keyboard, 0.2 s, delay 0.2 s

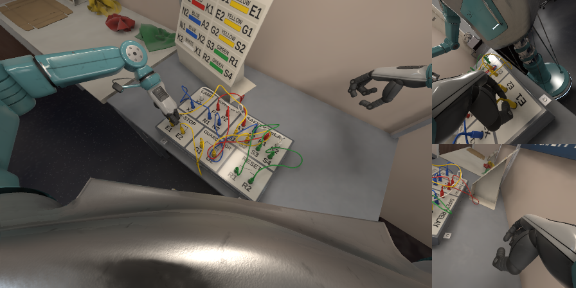R 436 346 320, -16 98 -6, -37 0 93, 9, tips 18 30 107, 18 64 108, 6 43 74. L -164 450 318, 2 100 -2, -75 3 66, 0, tips 17 -35 106, 19 -53 107, 7 -45 63. Base. Camera 1353, 0 90 44, 100 0 0

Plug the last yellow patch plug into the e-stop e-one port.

L> r15 z33 thumb 0 4 -1 index 0 -4 0 middle -1 0 4
